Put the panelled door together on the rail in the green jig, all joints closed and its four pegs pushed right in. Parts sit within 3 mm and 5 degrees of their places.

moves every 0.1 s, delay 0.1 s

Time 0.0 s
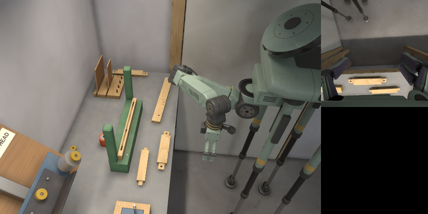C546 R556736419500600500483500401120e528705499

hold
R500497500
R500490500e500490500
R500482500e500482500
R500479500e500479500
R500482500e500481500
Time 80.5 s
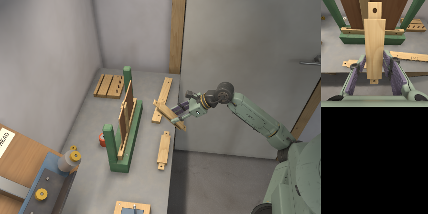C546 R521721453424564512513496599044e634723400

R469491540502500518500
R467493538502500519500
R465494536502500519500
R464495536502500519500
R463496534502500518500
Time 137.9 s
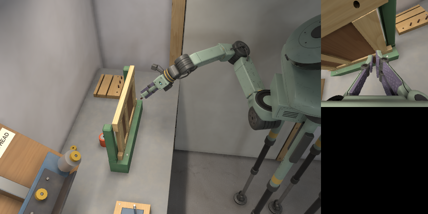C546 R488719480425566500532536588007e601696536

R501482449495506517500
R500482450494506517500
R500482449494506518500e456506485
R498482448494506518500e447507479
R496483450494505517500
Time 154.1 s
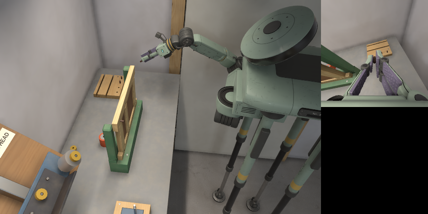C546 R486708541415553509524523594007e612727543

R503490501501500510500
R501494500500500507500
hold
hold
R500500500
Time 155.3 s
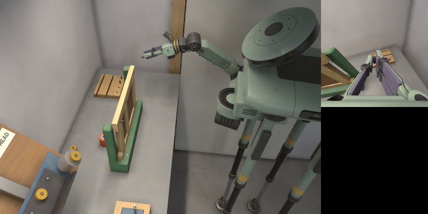C546 R489703536408538510520525595007e616735534

R500500499 B489533500
B488537501
B487540501
B487541500
B487540500
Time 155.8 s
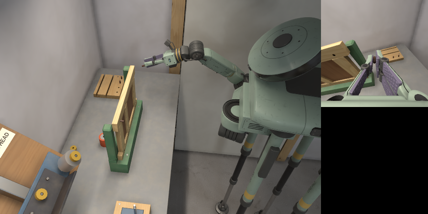C546 R490703518408537509520525595007e618735518

B488538500
B489534500
B490531500
B492526500
B494520500
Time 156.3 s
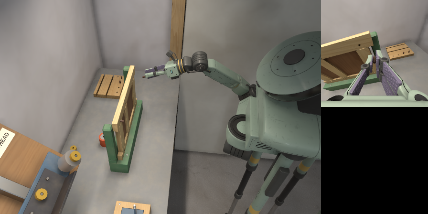C546 R492703495408537510520525595007e620735494

B496513500
hold
hold
hold
hold
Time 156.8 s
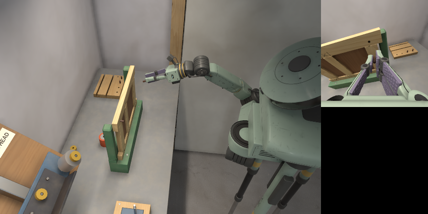C546 R492703491408538510520525595007e620735491

hold
hold
R500499500500500502500
R499496500501500505500
R499494500501501509500
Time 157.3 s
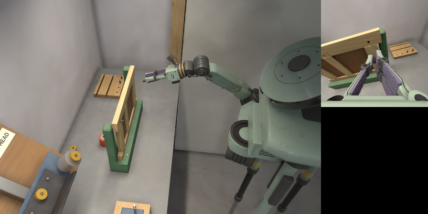C546 R492702491407537510520525595007e620736491

R498493499501501512500
R496494499502500515500
R494494499502500515500
R494495499502500514500
R494496499502500512500
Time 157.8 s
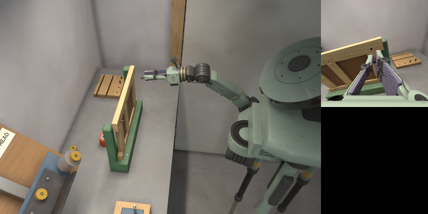C546 R491699491402515511515526595007e619749488

R496498499501500509500
R498499499501500505500
R499500500
R499500500500500501500
hold
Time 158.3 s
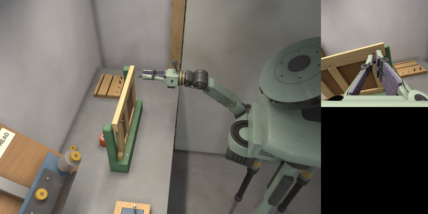C546 R489698490401501511511525596007e617758486

hold
hold
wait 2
R496499500
R491498500
R489498499
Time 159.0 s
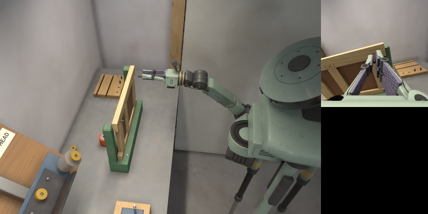C546 R488698490401500511511526596007e616758486

R491499499
R493500499
R495501500
R496501501
R496501501
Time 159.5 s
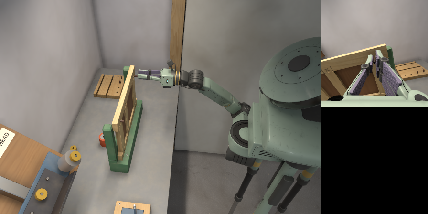C546 R484697490401501511511526596007e612757488

R496500500500500499500
R497500500
R498500500
hold
hold
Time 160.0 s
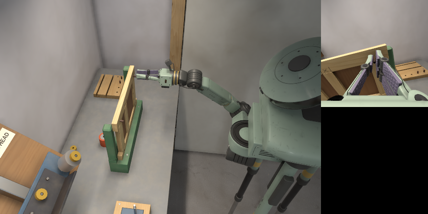C546 R482698490401501511511526596007e610757489

hold
R495500501
R491501501
R489501501
R488502501e493498503
R490502501
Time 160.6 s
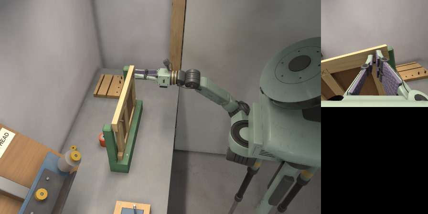C546 R479698490401501511511526596007e608756490

R494501501
R496500501
R496499502
R496500501
hold
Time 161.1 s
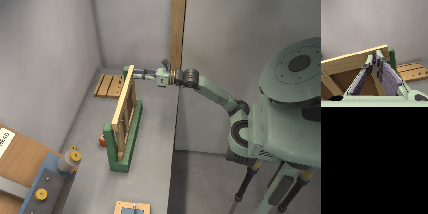C546 R478698491401502511511526596007e608755490

R495501500
hold
hold
R497501500
R499501500500500501510
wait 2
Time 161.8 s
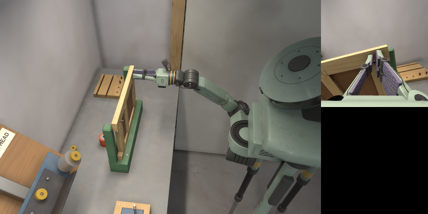C546 R478698490401501511511526596012e608756490

hold
R501501501
R505501500
R511500499500500500503
R517499498
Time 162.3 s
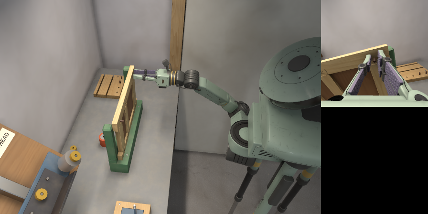C546 R480698490401501511511526596017e608756489

R519499498
R514500498
R509500499500500501500
R505500499
hold
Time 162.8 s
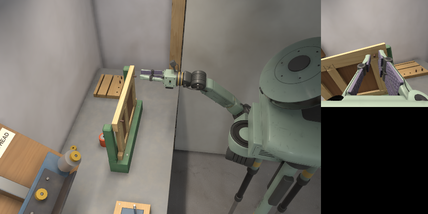C546 R487698489401500512511526596020e615759486

R501500500
hold
hold
R501501503500500497500
R502503506499500494500
R503505510499500491500e509477505
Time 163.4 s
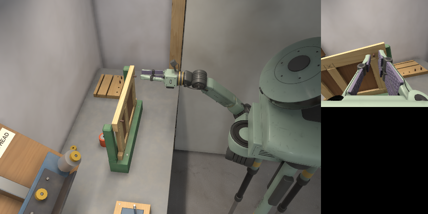C546 R488698491401504512512526596020e616756487

R503508513499500487500
R502511516498500485500
R501512517498500484500
R499514518498500483500
R498516519498500482500
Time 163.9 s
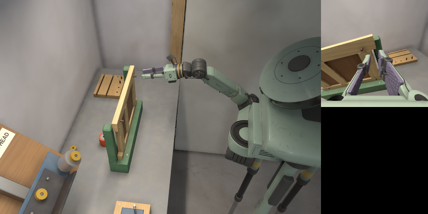C546 R489703498405528511518525595020e618744490

R495520519498500482500
R493521519498500483500
R492520517499500485500
R492518514499500487500
R494514510499500490500
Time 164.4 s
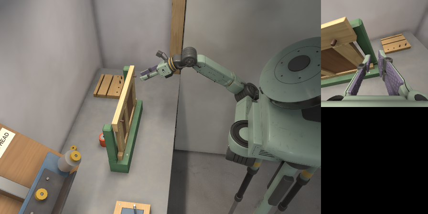C546 R486714508417556509525521595020e613730494

R496509507500500494500
R498504503500500497500
hold
R500500500
hold
B501499500
B504495500
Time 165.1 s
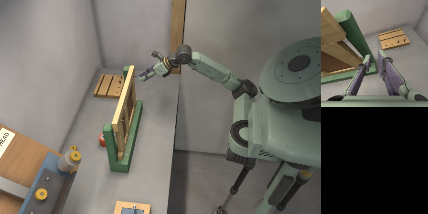C546 R484717510422562508526520594020e609725495

B511487500
B519478500
B525471500
B528466500
B530464500
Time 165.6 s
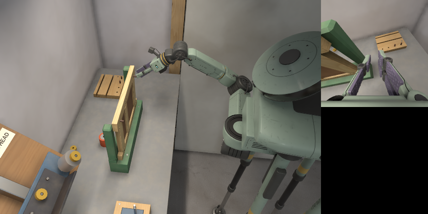C546 R479717520422562508526520594020e603725505

B530465501
B527469501
B521475500
B514484500
B506493500
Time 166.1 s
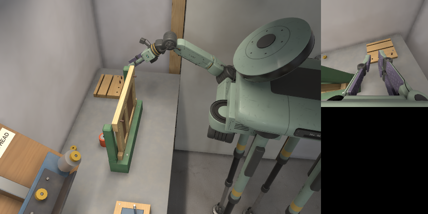C546 R468718542422563508526520594020e592725527

hold
hold
hold
hold
hold
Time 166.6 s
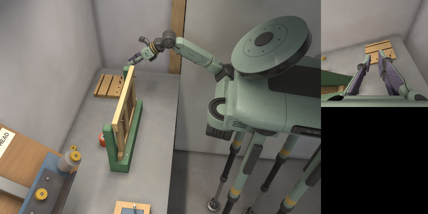C546 R467717542422562508526520594020e592725527

hold
R497505503500500497500
R493512507499500493500
R488520511499500489500
R485526515499501486500
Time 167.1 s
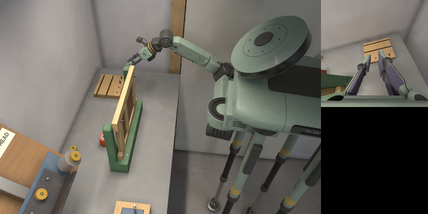C546 R464722545428569507528519594020e587722528

R481529515498501483500
R479531515498500481500
R478531513498500481500
R479529511498500481500
R482524508499501481500
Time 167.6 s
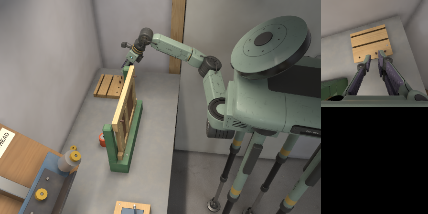C546 R453738552455589504533513594020e563713529

R484522505499501481500
R486518503499501482500
R489515502499500482500
R492510500499500483500
R494507498499500485500
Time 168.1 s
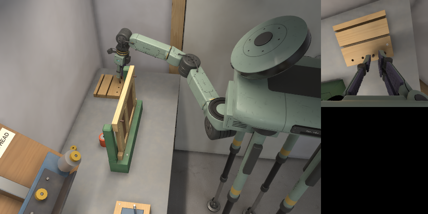C546 R447747554485599501536505593020e541708523

R497503498499501489500
R499501499500501494500
R500501500501500497500
hold
R499500500500500499500
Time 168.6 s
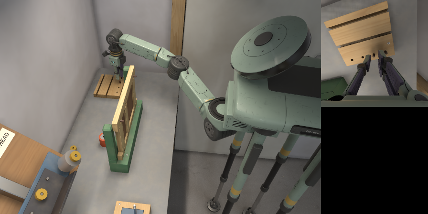C546 R446748553499600500537500593020e527706517

hold
R500500500
hold
hold
hold
R500506500
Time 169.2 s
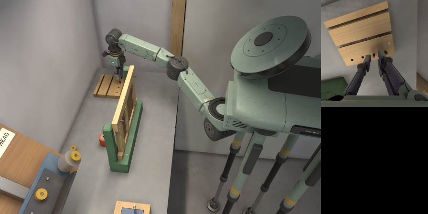C546 R446748554500600500537500593020e526706516

R499511499
R499515499
R500515500
R500513500
R500509500
